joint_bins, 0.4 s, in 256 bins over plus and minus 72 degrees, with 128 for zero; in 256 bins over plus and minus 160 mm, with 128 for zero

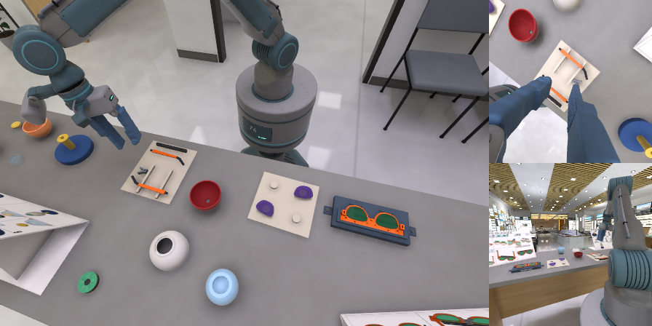R joints 18 31 76 12 77 123, 612 -139 162, -2 21 -98, 59 -79 -18, 33. Torso joints 107. Base. Camera 761 366 644, -45 -33 -83, -54 84 -5

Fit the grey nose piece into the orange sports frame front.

127 128 131 126 125 77 100 128 128 128 128
